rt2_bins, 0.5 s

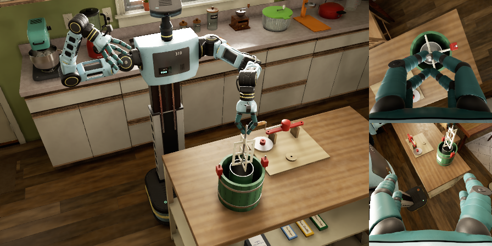R 259 -264 648, 33 67 -67, 89 -46 -2, 112, tips 19 -66 131, 19 66 131, -19 66 131, -19 -66 131. L 654 157 412, 36 -14 -92, -41 -91 -2, 3, tips 18 9 130, 19 -10 131, -19 -5 130, -19 5 130. Base. Camera 1576 -402 1338, -73 23 -64, 32 95 -3

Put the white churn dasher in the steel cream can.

0 128 128 128 128 128 128 0 128 128 128 128 128 128 128 128 128 128 128 128 128 128 107 128 128 129 255 128 128 128 128 128 128 128 128 128 128 128 128 128 128 128
